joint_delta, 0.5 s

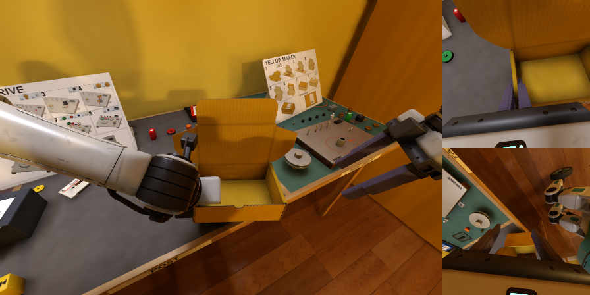R joints 101 99 -84 122 -67 82 -35, 352 -348 146, 23 39 -89, -87 50 0, 86. L joints 113 13 -113 124 -111 70 -72, 417 8 63, 49 -7 -87, -13 -99 0, 9. Torso joints 278. Base. Camera 153 -15 456, 75 -13 -65, -17 -99 0

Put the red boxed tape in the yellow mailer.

R499499500500500499501500 L500500500501501503505498 B526503619
